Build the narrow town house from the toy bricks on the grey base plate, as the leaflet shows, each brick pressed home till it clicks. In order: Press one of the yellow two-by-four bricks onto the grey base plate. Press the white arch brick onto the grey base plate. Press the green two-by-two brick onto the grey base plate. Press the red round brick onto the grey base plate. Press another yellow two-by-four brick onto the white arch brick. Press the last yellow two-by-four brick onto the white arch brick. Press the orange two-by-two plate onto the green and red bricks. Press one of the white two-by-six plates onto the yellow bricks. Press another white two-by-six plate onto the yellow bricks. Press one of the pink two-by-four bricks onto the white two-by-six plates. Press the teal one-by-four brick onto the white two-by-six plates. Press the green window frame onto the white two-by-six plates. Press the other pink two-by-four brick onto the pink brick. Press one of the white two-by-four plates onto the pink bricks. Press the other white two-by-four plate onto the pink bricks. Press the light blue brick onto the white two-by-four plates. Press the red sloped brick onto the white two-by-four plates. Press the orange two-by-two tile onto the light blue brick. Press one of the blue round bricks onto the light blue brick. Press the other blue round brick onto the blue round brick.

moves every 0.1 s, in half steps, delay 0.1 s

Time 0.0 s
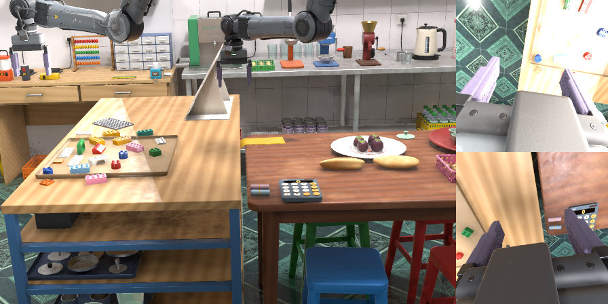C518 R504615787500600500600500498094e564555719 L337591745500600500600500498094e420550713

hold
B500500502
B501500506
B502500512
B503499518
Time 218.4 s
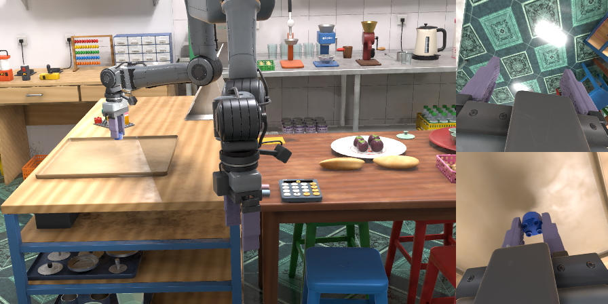C518 R395655779500600500543500590030e479590741 L501622497500600500473500596094e506581586

R469476605501518499500
R470472604501518501500
R474468602501518501500
R480462600500518500500
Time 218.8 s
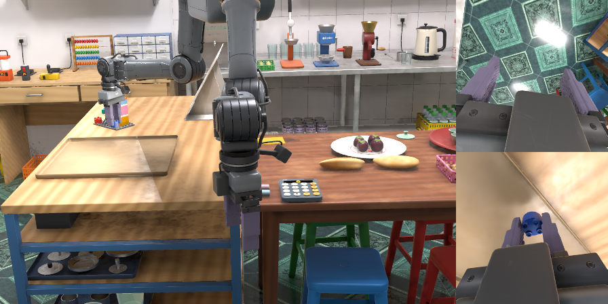C518 R388649803500600500555500583030e464590750 L500622497500600500473500596094e506581586

R484452598500518500500
R487448595501518499500
R490446595501518499500
R490444595500518500500
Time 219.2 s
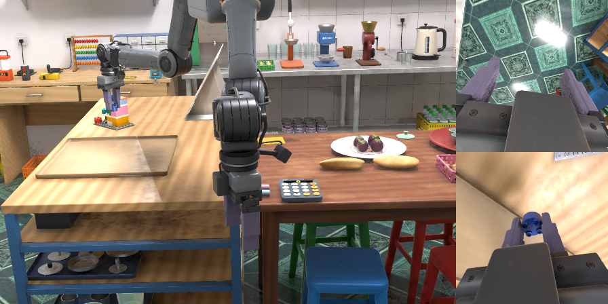C518 R385639824500600500566500575030e453587762 L500622497500600500473500596094e506581586

R490444595501518501500
R490448595501516501500
R492456595500512500500
R493478577
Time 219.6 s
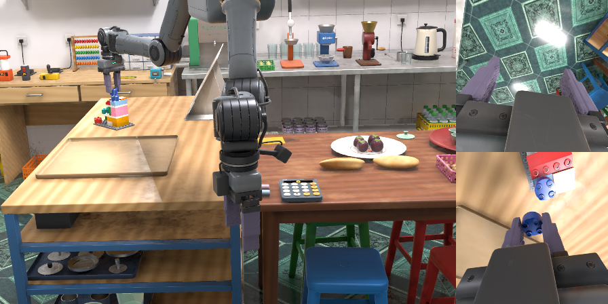C518 R383627845500600500575500566030e444579776 L501622497500600500473500596094e506581586

R495510543501502499500
R499530513
R499524501
R499512501501500501500
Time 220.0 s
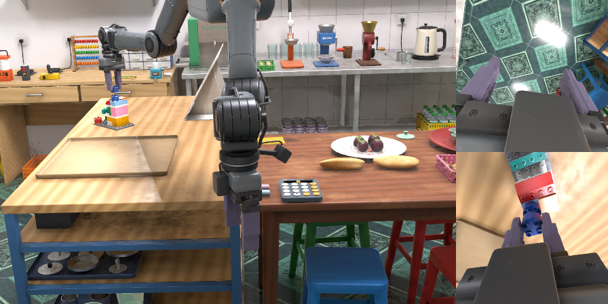C518 R382629854501600500576499564030e439573784 L501622497500600500473500596094e506581586

hold
hold
hold
hold
R500508500
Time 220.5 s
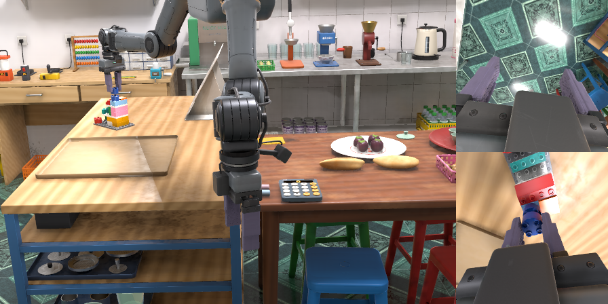C518 R382630854500600501576499564030e439574784 L501622497500600500473500596094e506581586

R500514500
R499512501
hold
R501502501
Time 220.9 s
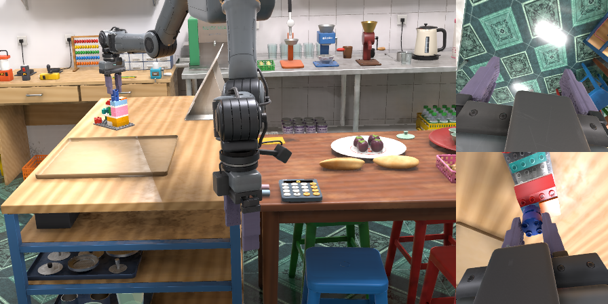C518 R382632854500600501576499564030e439573784 L501622497500600500473500596094e506581586

R504500498
R501502499
R497504500
R499514499
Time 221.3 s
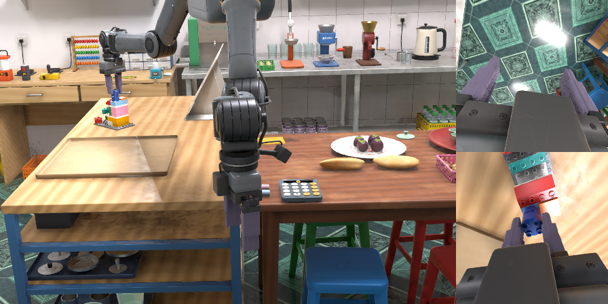C518 R382632854500600501576499564030e439574784 L501622497500600500473500596094e506581586

R503524494
R506522494
hold
hold
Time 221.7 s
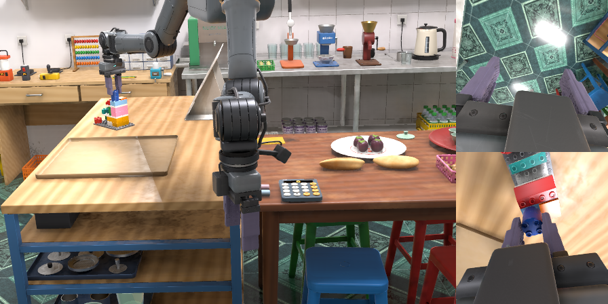C518 R382633854500600501576499564030e439573784 L500622498500600500473500596094e506580586

R503510497
R501502499499500499510
R501500499499500499508
R500500500
hold
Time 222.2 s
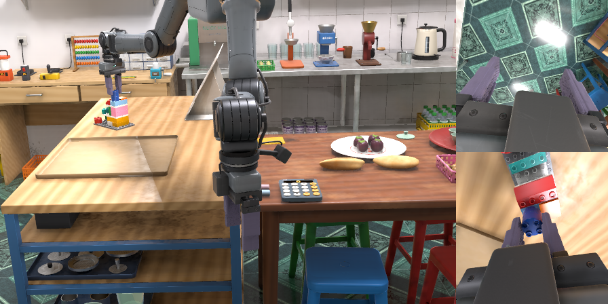C518 R382633854500600500576499564030e439573784 L500622497500600500473500596094e506581586

hold
hold
R500496500
R500482500
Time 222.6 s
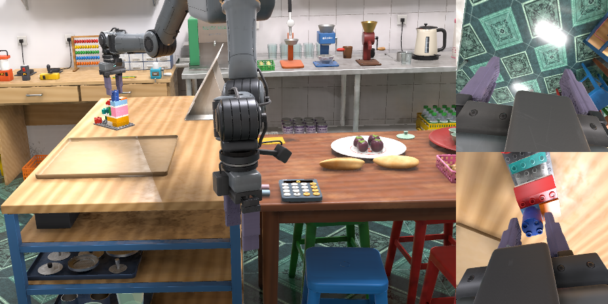C518 R382633854501600500576499564038e439573784 L500622497500600500473500596094e506581586

R497466497500500500540
R481452482499500501540
R467448465499500501540
R464466463500500500540
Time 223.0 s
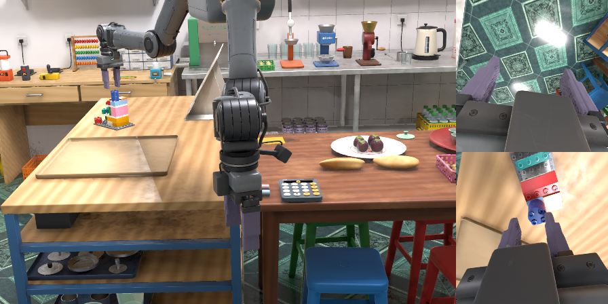C518 R379625852500600500576500564038e439573783 L501622497500600500473500596094e506581586

R472490471500500500540
R485500483500500500540
R494500494500500500527
hold
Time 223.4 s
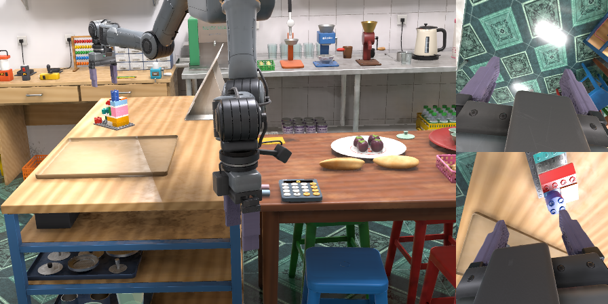C518 R374622846500600500576500564078e437574781 L500622497500600500473500596094e506581586

hold
hold
hold
hold
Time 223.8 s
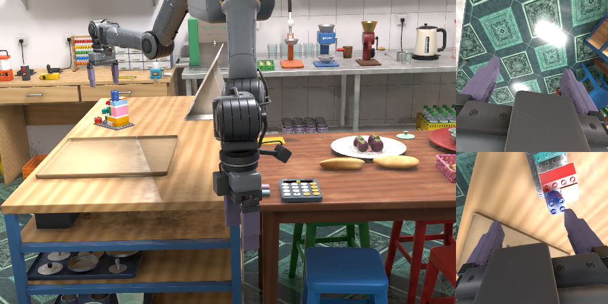C518 R374622846500600500576500564093e437574781 L501622497500600500473500596094e506581586

hold
hold
hold
hold
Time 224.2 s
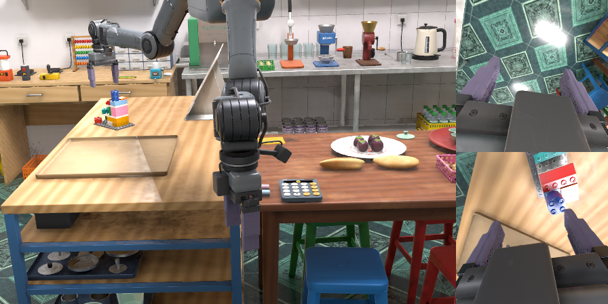C518 R374622846500600500576500564093e437574781 L500622497500600500473500596094e506581586

hold
hold
hold
hold
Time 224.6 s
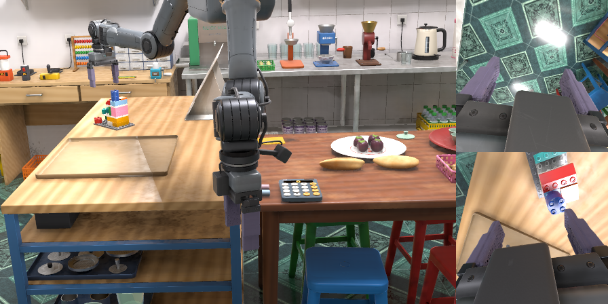C518 R374622846500600500576500564093e437574781 L500622497500600500473500596094e506581586

done
